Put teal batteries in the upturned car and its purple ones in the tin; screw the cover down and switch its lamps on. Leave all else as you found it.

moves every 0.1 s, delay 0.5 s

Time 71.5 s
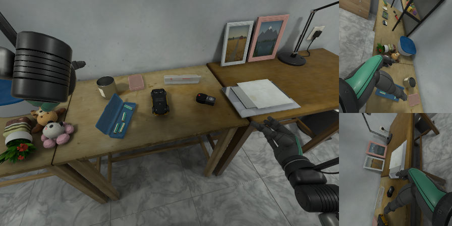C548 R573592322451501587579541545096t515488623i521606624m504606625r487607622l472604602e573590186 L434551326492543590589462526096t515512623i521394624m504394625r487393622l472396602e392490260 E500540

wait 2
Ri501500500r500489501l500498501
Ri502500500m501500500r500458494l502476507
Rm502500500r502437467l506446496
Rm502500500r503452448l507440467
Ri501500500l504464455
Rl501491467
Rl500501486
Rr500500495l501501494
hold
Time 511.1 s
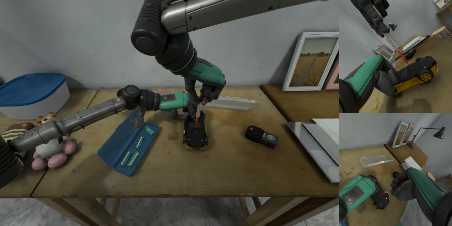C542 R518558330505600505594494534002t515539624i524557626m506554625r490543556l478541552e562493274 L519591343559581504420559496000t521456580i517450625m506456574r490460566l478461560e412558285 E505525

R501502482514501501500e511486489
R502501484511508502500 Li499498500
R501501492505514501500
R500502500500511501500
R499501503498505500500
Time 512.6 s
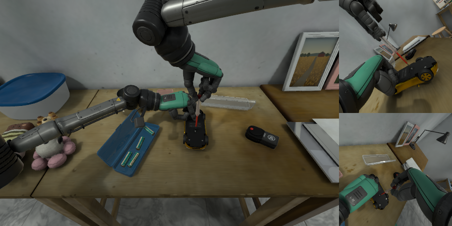C542 R518558333505600498592497539002t515539624i524557626m506554625r490543556l478541552e560495276 L519591343559580504420559496000t521456580i517450625m506456574r490460566l478461560e413558285 E505525

hold
hold
R500500500
R500499500
R500498500
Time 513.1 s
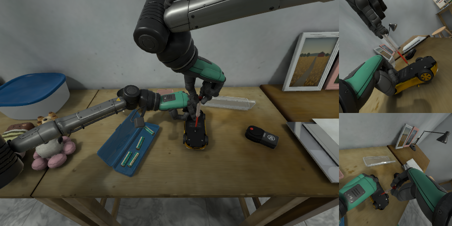C542 R518558330505600504592494540002t515539624i524557626m506554625r490543556l478541552e563493274 L519591343559581504420559495000t521456580i517449625m506456574r490460566l478461560e412558285 E505525

R500497501
Rt502509497
hold
hold
R499500499501501499500
R498500498502502499500
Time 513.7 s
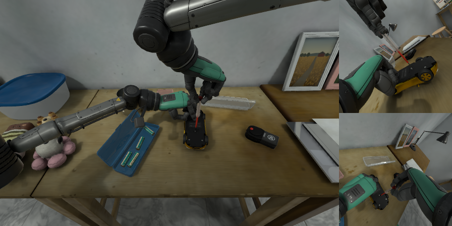C542 R518558330505600504591494540002t515539624i524557626m506554625r490543556l478541552e563493274 L519591343559581504420559495000t521456580i517450625m506456574r490460566l478461560e412558285 E505525

R497501498502502498500
R497501498502502498500
R498501499502502498500
hold
hold
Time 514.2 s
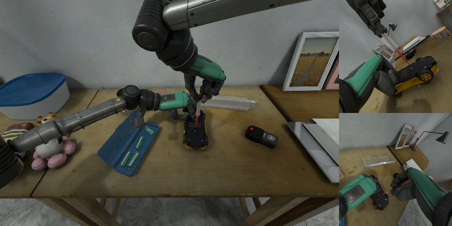C542 R518557330505600505592493539002t515539624i524557626m506554625r490543556l478541552e563493274 L519591343559581504420559495000t521456580i517450625m506456574r490460566l478461560e412558285 E505525

hold
R501500501
R501501501e499498499
Re499498499
R500501500
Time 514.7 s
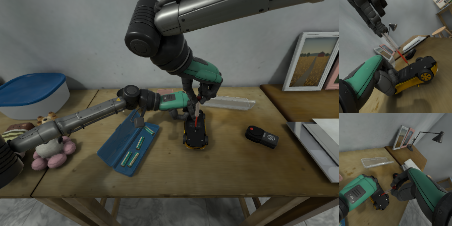C542 R517558330508599508593490536002t515539624i524557626m506554625r490543556l478541552e560493274 L519591343559581504420559495000t521456580i517450625m506456574r490460566l478461560e412558285 E505525

R500502500
R500502500
R500502500
hold
hold
R500502506495500500500
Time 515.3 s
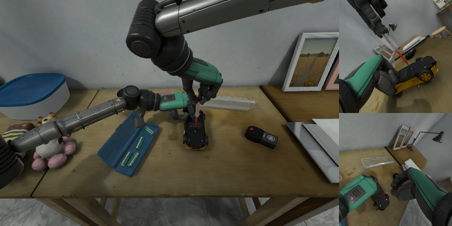C542 R517558330508599508593490536002t515539624i524557626m506554625r490543556l478541552e560492274 L519591343559581504420559495000t521456580i517450625m506456574r490460566l478461560e413558285 E505525

R499502512490499499500
R499502511492497500500
R500502505497495500500 Li500498500
R501502500
R501502497501498500500
R501502487509500501500
R502502478516501502500
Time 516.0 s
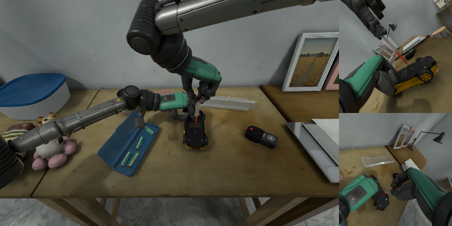C542 R517558332508600502592492537002t515539624i524557626m506554625r490543556l478541552e558494275 L519591343559581504420559495000t521456580i517450625m506456574r490460566l478461560e412558285 E505525

R502502481514505502500e508488491 Li499498500
R501502492506509501500
R500502500501508501500
R499502503498504500500
R499501513490501499500
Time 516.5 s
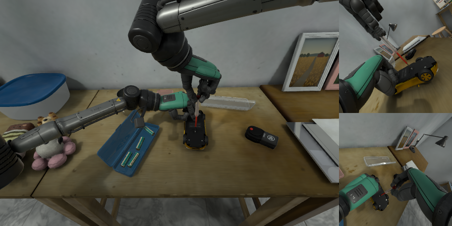C542 R517558331508600504591491541002t515539624i524557626m506554625r490543556l478541552e560494275 L519591343559580504420559495000t521456580i517450625m506456574r490460566l478461560e413558285 E505525

R498501523482500498500
R499502520485497499500
R499502508494495500500
R501502494504496501500
R502502488509498501500
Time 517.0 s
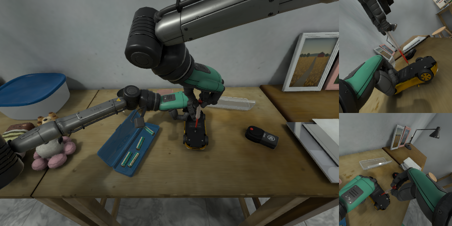C542 R517559327508599515594488531002t515539624i524557626m506554625r490543556l478541552e561491273 L519591343559580504420559495000t521456580i517450625m506456574r490460566l478461560e413558285 E505525

R502502490507499501500
hold
hold
hold
R499502507495500500500
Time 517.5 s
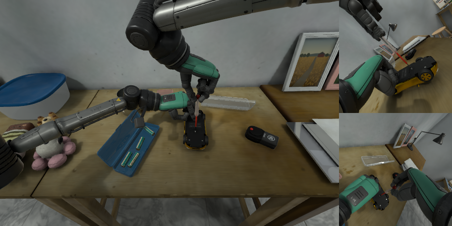C542 R517558332509600501593492536002t515539624i524557626m506554625r490543556l478541552e558495276 L519591343559581504420559496000t521456580i517450625m506456574r490460566l478461560e413558285 E505525

R499502512491500499500 Li499497500
R499502511492503499500
R499502505496505499500
hold
R501502498502502500500
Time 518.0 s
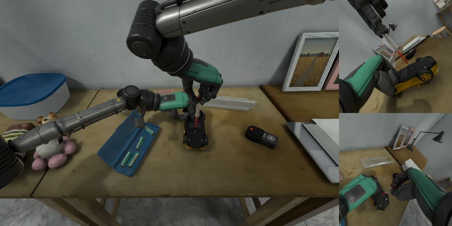C542 R517558330508599507593490536002t515539624i524557626m506554625r490543556l478541552e560493274 L519591343559580504420559495000t521456580i517450625m506456574r490460566l478461560e413558285 E505525

R502502488510500501500e510488492
R503502477517499502500t501509497
R503502480514494502500
R501502491506491500500
R500502499501492499500
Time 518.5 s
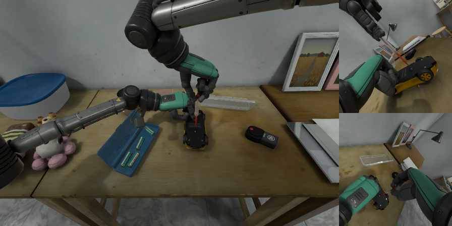C542 R516558333509600498594492533002t515539624i524557626m506554625r490543556l478541552e556496277 L519591343559581504420559495000t521456580i517449625m506456574r490460566l478461560e413558285 E505525

R499502503498496500500
R499501513490499500500
R499501523482501499500
R498502520485503498500
R499502508494504499500
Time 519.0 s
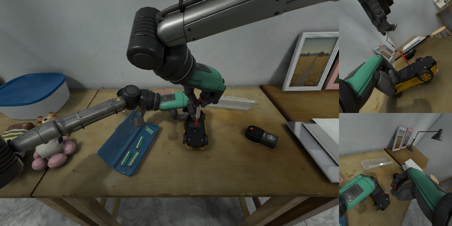C542 R517558327507598517592487537002t515539624i524557626m506554625r490543556l478541552e562490272 L519591343559581504420559496000t521456580i517450625m506456574r490460566l478461560e412558285 E505525

R500502495503503500500
R502502488508502501500e507491494
R502502490507501501500
hold
hold
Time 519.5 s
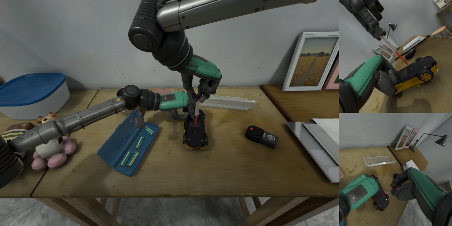C542 R517558332508600500591492540001t514539624i524557626m506554625r490543556l478541552e558494275 L519591343559581504420559495000t521456580i517449625m506456574r490460566l478461560e412557284 E505525

hold
Li500498500
R499502504497500500500
R499502510493500500500
R499502512492498499500
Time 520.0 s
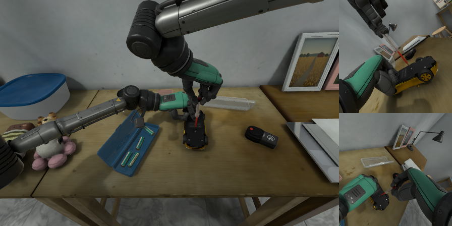C542 R517558330508599508593490536002t514539624i524557626m506554625r490543556l478541552e560492274 L519591343559581504420559496000t521456580i517449625m506456574r490460566l478461560e413558285 E505525

R500502507495495500500
R500502502498495500500 Li499498500
hold
R501502493505499500500
R501502481514500501500t503509497
